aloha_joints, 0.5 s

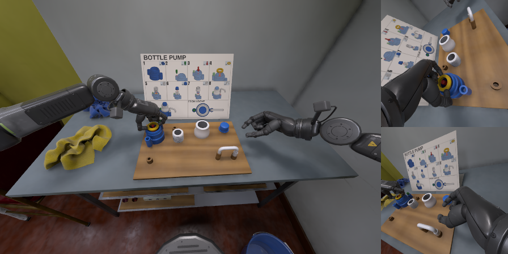R joints 107 84 -106 119 -62 24 -147, 467 -226 114, 0 82 -57, 100 1 0, 13, tips 15 27 124, 15 67 126, 7 44 74, -10 40 66, -21 39 60. L joints 98 46 -87 94 103 -58 -22, 535 126 72, -1 0 -100, -38 92 0, 25, tips 16 -19 107, 17 -73 107, 6 -45 63, -10 -42 56, -22 -42 51. Torso joints 197. Base. Head -3 37. Camera 151 -5 462, 70 -4 -71, -5 -100 1
[1.716, 0.795, -1.518, 1.649, 1.806, -1.019, -0.381, 0.27, 0.016, -0.019, 0.107, 0.017, -0.073, 0.107, 0.006, -0.045, 0.063, -0.010, -0.042, 0.056, -0.022, -0.042, 0.051, 1.864, 1.471, -1.849, 2.070, -1.089, 0.417, -2.569, 0.13, 0.015, 0.027, 0.124, 0.015, 0.067, 0.126, 0.007, 0.044, 0.074, -0.010, 0.040, 0.066, -0.021, 0.039, 0.060, 0.197, 0.000, 0.000, 0.000, -0.047, 0.652]

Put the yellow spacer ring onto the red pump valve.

[1.712, 0.794, -1.519, 1.649, 1.802, -1.015, -0.381, 0.10, 0.016, -0.022, 0.106, 0.017, -0.070, 0.106, 0.006, -0.045, 0.062, -0.011, -0.041, 0.057, -0.022, -0.042, 0.051, 1.864, 1.471, -1.849, 2.070, -1.089, 0.417, -2.569, 0.13, 0.015, 0.027, 0.124, 0.015, 0.067, 0.125, 0.007, 0.044, 0.074, -0.010, 0.040, 0.066, -0.021, 0.040, 0.059, 0.197, 0.000, 0.000, 0.000, -0.049, 0.651]
